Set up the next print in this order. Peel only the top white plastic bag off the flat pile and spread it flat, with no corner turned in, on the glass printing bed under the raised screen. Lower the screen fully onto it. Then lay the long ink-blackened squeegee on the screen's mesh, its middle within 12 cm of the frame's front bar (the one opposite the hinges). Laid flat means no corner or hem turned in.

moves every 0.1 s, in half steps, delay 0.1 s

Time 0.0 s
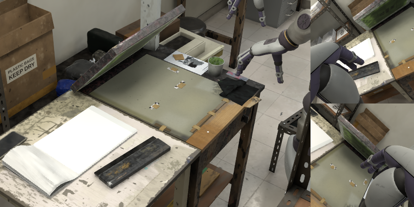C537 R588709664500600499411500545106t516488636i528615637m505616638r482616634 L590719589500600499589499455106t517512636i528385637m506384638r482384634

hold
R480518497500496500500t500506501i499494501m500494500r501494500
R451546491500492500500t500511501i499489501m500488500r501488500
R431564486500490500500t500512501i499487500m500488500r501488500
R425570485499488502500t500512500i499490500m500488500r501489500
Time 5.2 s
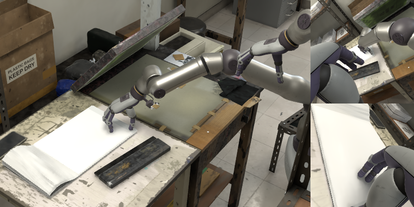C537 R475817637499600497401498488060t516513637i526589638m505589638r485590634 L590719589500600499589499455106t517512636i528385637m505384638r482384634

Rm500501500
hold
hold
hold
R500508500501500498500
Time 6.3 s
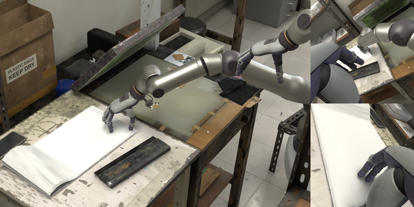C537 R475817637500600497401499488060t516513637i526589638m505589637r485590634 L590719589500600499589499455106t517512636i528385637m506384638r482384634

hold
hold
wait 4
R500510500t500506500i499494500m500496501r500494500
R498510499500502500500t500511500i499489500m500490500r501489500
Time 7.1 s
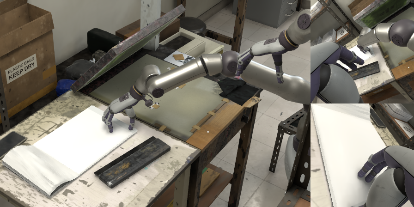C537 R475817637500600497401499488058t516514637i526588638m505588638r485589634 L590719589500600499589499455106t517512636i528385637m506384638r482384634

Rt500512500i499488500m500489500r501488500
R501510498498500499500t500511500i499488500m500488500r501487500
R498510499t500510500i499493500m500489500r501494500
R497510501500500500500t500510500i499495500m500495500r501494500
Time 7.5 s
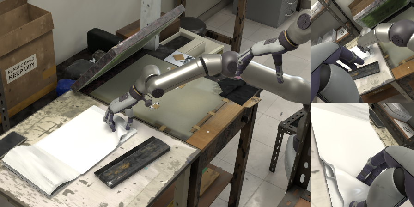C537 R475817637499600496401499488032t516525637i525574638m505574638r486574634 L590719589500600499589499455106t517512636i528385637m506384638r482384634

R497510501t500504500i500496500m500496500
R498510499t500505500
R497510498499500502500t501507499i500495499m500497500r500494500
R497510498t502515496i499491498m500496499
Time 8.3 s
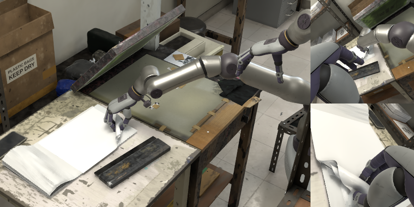C537 R473817637498600496401497488010t518539635i524566637m505566636r487565634 L590719589500600499589499455106t517512636i528385637m506384638r482384634

Rt499494502i500501501r500498499
Rt499497501m500501501r500498500
Rr500498500
Rr500498500
hold
Rr500498499
R501500498
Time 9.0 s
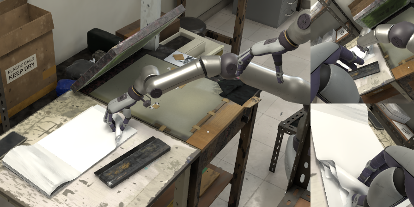C537 R473817637497600496401497488014t517536636i524567638m506566637r487564634 L590719589500600499589499455106t517512636i528385637m505384638r482384634

R501494498
R500492500i500499500
Rr500499500
Rt500501500m500499500
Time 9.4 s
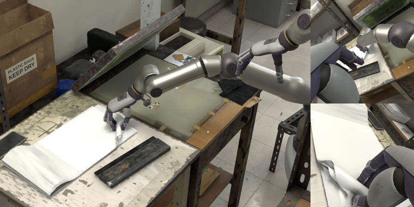C537 R473816637498600496401497488017t517534637i524567638m506567638r487562633 L590719589500600499589499455106t517512636i528385637m505384638r482384634

hold
Rt500504500i500495500
hold
hold
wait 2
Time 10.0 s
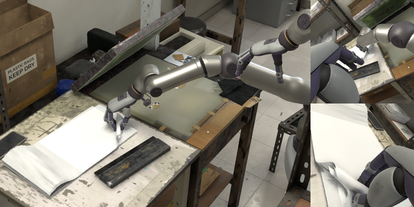C537 R473816637497600496401497488011t517537637i523562638m505566638r487562634 L590719589500600499589499455106t517512636i528385637m506384638r482384634

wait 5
R500494500
R500488500
R500486500
R500486500
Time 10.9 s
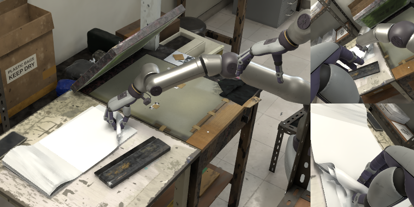C537 R473814637497600496401497488010t517537637i523562638m505566638r487562634 L590719589500600499589499455106t517512636i528385637m506384638r482384634

R500486500
R500486500
R500492500
hold
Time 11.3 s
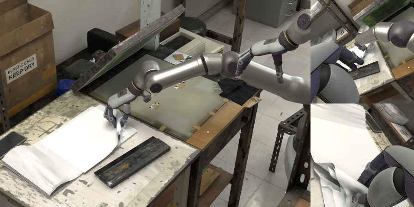C537 R473811637497600496401497488010t517537637i523562638m505566638r487562634 L590719589500600499589499455106t517512636i528385637m505384638r482384634

hold
Ri500502500
hold
hold
hold
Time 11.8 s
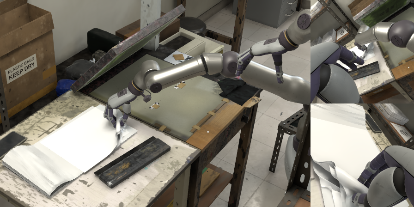C537 R473811637498600496401497488011t517538637i524564638m505566638r487562634 L590719589500600499589499455106t517512636i528385637m505384638r482384634

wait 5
Ri500503500m500502500r499506500
hold
hold
hold
hold
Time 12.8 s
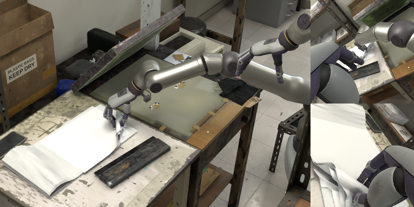C537 R473811637498600496401497488013t517538637i524566638m505568638r487568634 L590719589500600499589499455106t517512636i528385637m505384638r482384634

hold
hold
hold
hold
Ri500497500
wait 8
R497494501
R494488499
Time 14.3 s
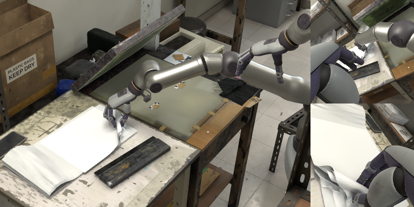C537 R473811637498600496401497488012t517538637i524564638m505568638r487568634 L590719589500600499589499455106t517512636i528385637m505384638r482384634

R494488499
R496488500
R496488500
R494488499
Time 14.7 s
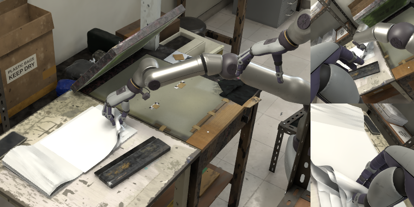C537 R472808637498600496401497488012t517538637i524564638m506568638r487568634 L590719589500600499589499455106t517512636i528385637m506384638r482384634

hold
hold
hold
R500506500
R500512500
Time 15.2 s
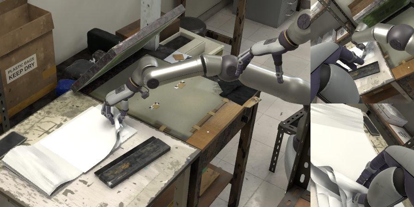C537 R471807637498600496401497488012t517538637i524564638m506568638r487568634 L590719589500600499589499455106t517512636i528385637m505384638r482384634

R497516501
R497514501
R496514500
R494514499
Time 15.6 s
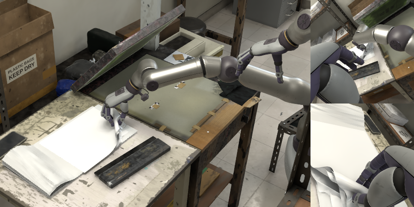C537 R471810637498600496401497488012t517538637i524564638m505568638r487568634 L590719589500600499589499455106t517512636i528385637m505384638r482384634

R491512499
R491510499502500501500
R491512499
R492510498
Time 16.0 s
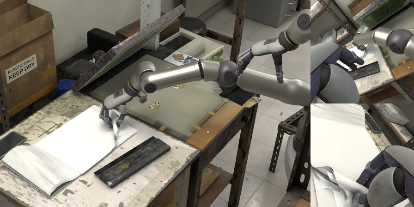C537 R469813637497600496401497488012t517538637i524564638m505568638r487568634 L590719589500600499589499455106t517512636i528385637m506384638r482384634

R496506500
hold
hold
hold
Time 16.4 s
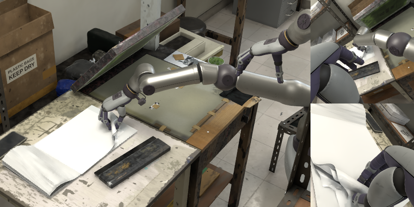C537 R468814637497600496401497488012t517538637i524564638m506568638r487568634 L590719589500600499589499455106t517512636i528385637m506384638r482384634

hold
Rt500494500i501507500m500503500r500504500
R503500499t500489500i501513500m500509500r499510500
R504500500t500484500i502517500m500513500r499510500
R504498500t500487500i501513500m500512500r499511500
R504500500r499508500
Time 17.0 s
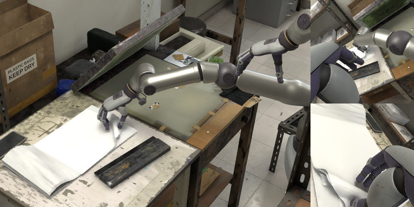C537 R469814637497600496401497488037t517525637i525579638m506579638r486577634 L590719589500600499589499455106t517512636i528385637m505384638r482384634

R504498500t500496500
R504498500
R504498500
R504500500
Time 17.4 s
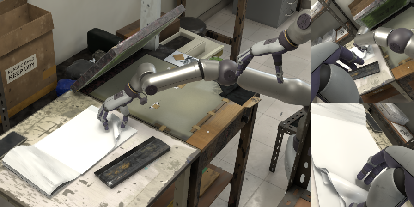C537 R470814637497600496401497488048t517519637i525583638m506583638r485584634 L590719589500600499589499455106t517512636i528385637m505384638r482384634

R504500500
R504500500
R504498500
hold
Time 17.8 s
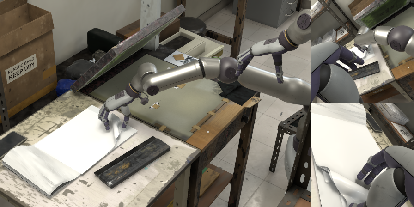C537 R471814637497600496401497488048t516519637i525583638m506583638r485584634 L590719589500600499589499455106t517512636i528385637m505384638r482384634

hold
hold
R502502508499500497500t500499500i500501500m500501500r500501500
R502504515
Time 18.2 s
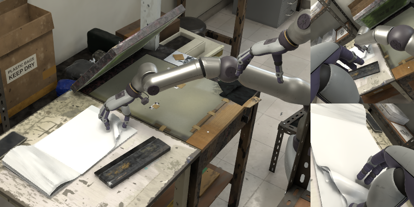C537 R471814637497600496401497488048t517519637i525583638m506583638r485584634 L590719589500600499589499455106t517512636i528385637m506384638r482384634

R503504518499500497500m500501500
R504504516
R503502511501500498500
hold
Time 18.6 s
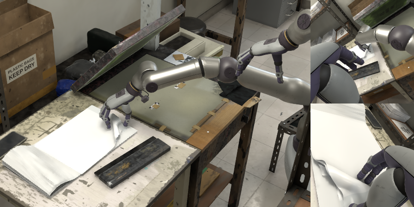C537 R472815640499600496401499488049t516519637i525584638m505585638r485585634 L590719589500600499589499455106t517512636i528385637m506384638r482384634

hold
hold
R501506503
R502512504
R502516504
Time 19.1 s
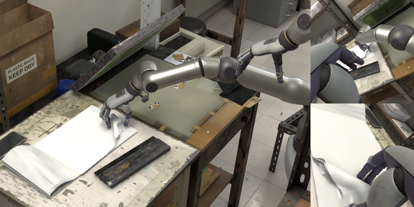C537 R472815641500600497401499488049t516519637i525584638m506585638r485585634 L590719589500600499589499455106t517512636i528385637m506384638r482384634

R502514501
R500512500
R500512500
hold
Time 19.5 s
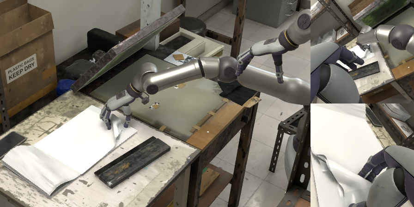C537 R472817641499600497401498488049t517518637i525584638m505584637r485585634 L590719589500600499589499455106t517512636i528385637m506384638r482384634

Rm500502501
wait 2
R503512499499500497500t500495500i501505500m500508501r500505500
Rt500487500i501511500m500515501r499511500
R502512497t500479500i501516500m500523500r499515500
R503512495t500476498i501515499m500526499r499515500
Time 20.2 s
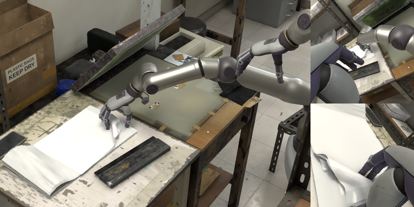C537 R472817641499600496401498488072t517507637i526594639m506596637r484595634 L590719589500600499589499455106t517512636i528385637m505384638r482384634

R506512494t500481498m500522499
R506510494500500496500t500490498i500505500m500514499
R506508494t500503501m500508500
Rt500508501m500502500
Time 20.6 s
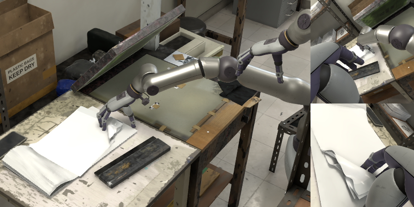C537 R472818640499600497401499488105t517489635i528606638m505615636r483605634 L590719589500600499589499455106t517512636i528385637m505384638r482384634

R505508496m500498501
R506508494t500504501i500498501m500495501
R507508493i500497500m500493501
R506508494m500491501
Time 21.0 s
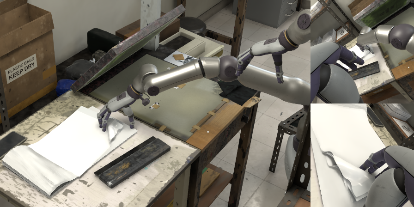C537 R473817640499600496401499489096t516497637i527605638m506614637r483605634 L590719589500600499589499455106t517512636i528385637m506384638r482384634

R506508494t500501500m500491501
Rm500491501
R506510494m500491501
R508510495i500501500
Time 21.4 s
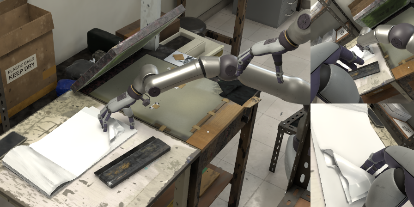C537 R473817639499600497401499488090t516498637i527603638m506607637r483605634 L590719589500600499589499455106t517512636i528385637m506384638r482384634

R508510495m500494501
R507510497
R505510496
hold
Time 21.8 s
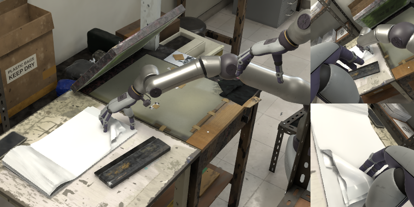C537 R473817638499600497401499489089t516498637i527604638m506603638r483605634 L590719589500600499589499455106t517512636i528385637m506384638r482384634

hold
Rm500499501
hold
R505510499t500502500i500497500m500496500r500497500
R505500499t500508500i499491500m500491500r501492500
R505488499t500512500i499488500m500488500r501488500
R503482499t500511500i499488500m500488500r501488500
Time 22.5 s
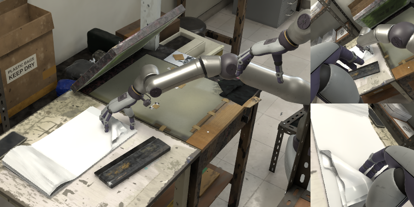C537 R474817638500600497401500488078t516503637i527598638m505597638r484600634 L590719589500600499589499455106t517512636i528385637m505384638r482384634

R500480500t500511500i499488500m500488500r501488500
R498488499t500510500i499494500m500495500r501490500
R497494498t500508500i500495500m500495500r500495500
R496500500t500502500i500496500m500498500r500497500
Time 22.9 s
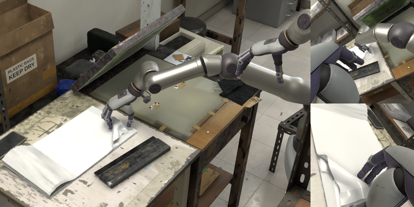C537 R474813638501600497401500488051t516518637i526586638m506585638r485585634 L590719589500600499589499455106t517512636i528385637m505384638r482384634

R496500500t500498500i500499500m500499500r500498500
Rt500504499i500497499m500498499r501493500
R496498500t500502500i500499500m500499500r500499500
Rt500503500i500497500m500499500r500497500
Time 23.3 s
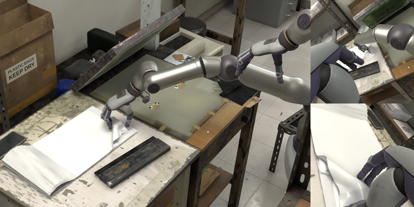C537 R473813638501600497401500488046t517520637i525582638m505582637r486580634 L590719589500600499589499455106t517512636i528385637m506384638r482384634

R496500500499500502500i500500501m500501500r500503500
Ri500501500
R497500501
hold
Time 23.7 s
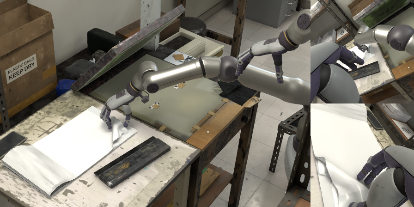C537 R472813638500600496401500488046t517521637i525582638m505583637r485583634 L590719589500600499589499455106t517512636i528385637m505384638r482384634

R498500499
hold
hold
R510502495
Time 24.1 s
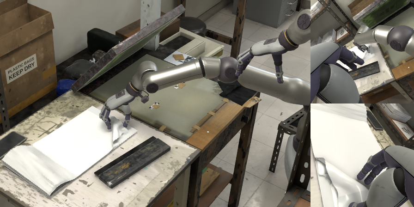C537 R472813638500600496401500488046t517521637i525583638m506583637r485583634 L590719589500600499589499455106t517512636i528385637m505384638r482384634

R519504488
R515506491
R505510496
R502512501
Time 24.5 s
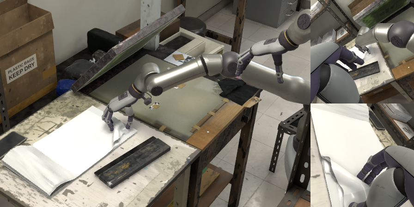C537 R475814636500600496401500488046t517521637i525583638m505583637r485583634 L590719589500600499589499455106t517512636i528385637m505384638r482384634

R500512500
R500512500
R500512500
R500510500
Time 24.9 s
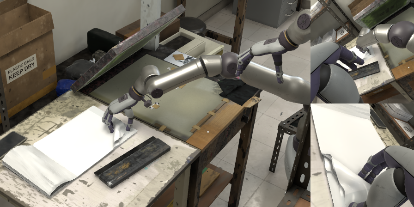C537 R475817636500600496401499488046t517521637i525583638m506583637r485583634 L590719589500600499589499455106t517512636i528385637m505384638r482384634

R501510498m500500501
R503510499t500499500
hold
Rm500501501
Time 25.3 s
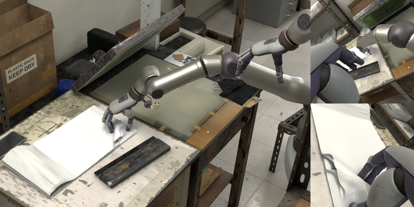C537 R474817636499600496401499489046t516520637i525583638m506582637r485583634 L590719589500600499589499455106t517512636i528385637m505384638r482384634

hold
hold
R503502499
R502494501m500502501
R502492501
